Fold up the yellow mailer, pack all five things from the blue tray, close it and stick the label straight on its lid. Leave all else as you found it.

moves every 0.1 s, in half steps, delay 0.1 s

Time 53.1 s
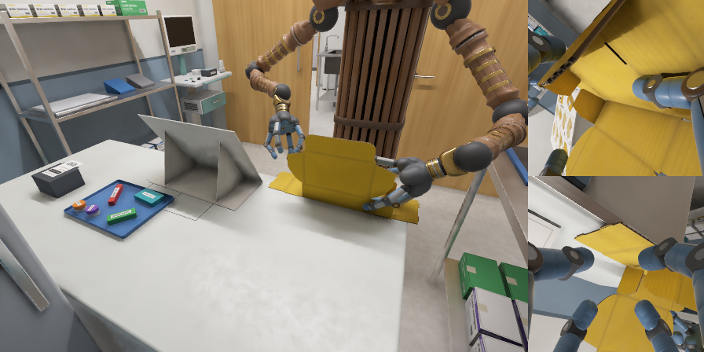C531 R518619488500564423591468473066t500457679i543500679m500543679r457500679e487566641 L584628431426558534553581475113t500536679i581506681m500403679r419507678e715584474

hold
Lt500498500r502490500
Lr504487500
Lt500497501r505487501
Lt500502502r508487501
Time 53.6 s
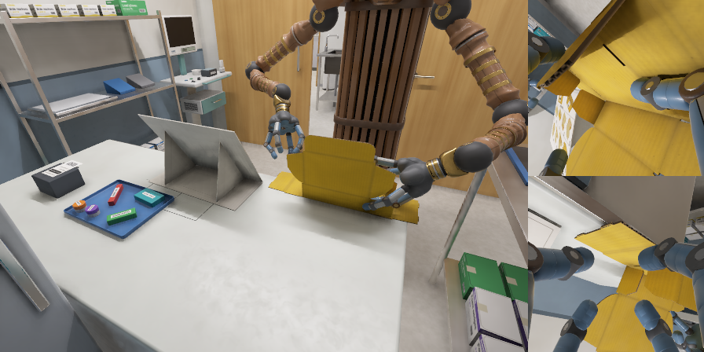C531 R518619488500564423591468473066t500457679i543500679m500543679r457500679e487566641 L584628430427559534553581475109t500532678i581503681m500403679r417502678e715584474

Lt500508503r511490501
Lt500513502r513495500
hold
hold
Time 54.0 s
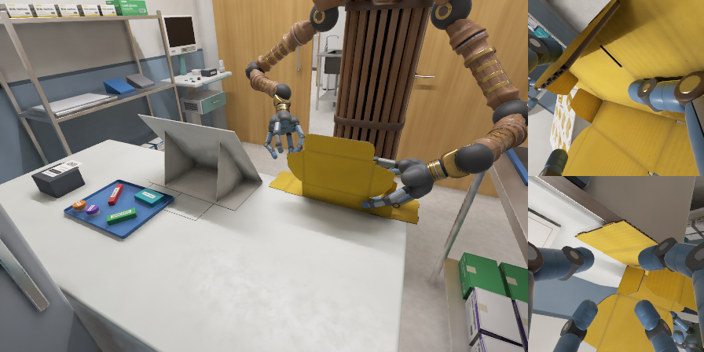C531 R518618488500564423591468473066t500457679i543500679m500543679r457500679e487566641 L585628430426558535553581475108t500531679i582503681m500403679r420493679e715584474

hold
hold
R502536496502508512500e520532487
R502570492505516524500e523550467
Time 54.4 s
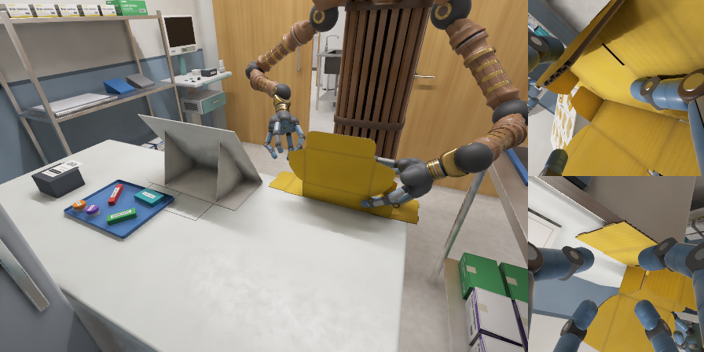C531 R518618488500564423591468473066t500457679i543500679m500543679r457500679e487566641 L584628430426558535553581475110t500533679i582504681m500403679r422494679e715584474

R497570478503516524500e512546450
R489550464503512518500e512542446
R481522453502508510500e506532446
R478494449
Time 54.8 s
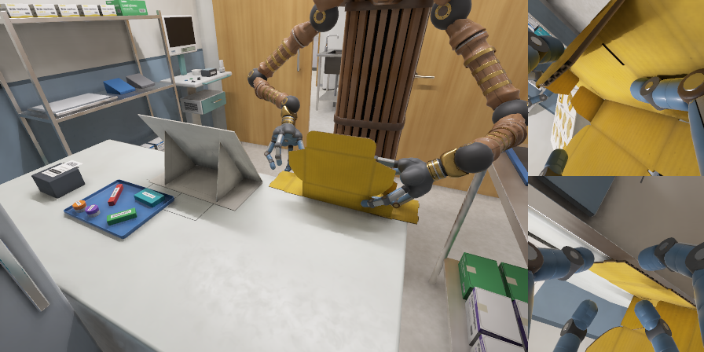C531 R516631484484564425591481464066t500457679i543500679m500543679r457500679e491576632 L584628431426558535553581475110t500533679i582505681m500403679r422494679e715584474

R487462464500500502500
R499436482
R514422488500500500500
R521424483502500498500e483492463
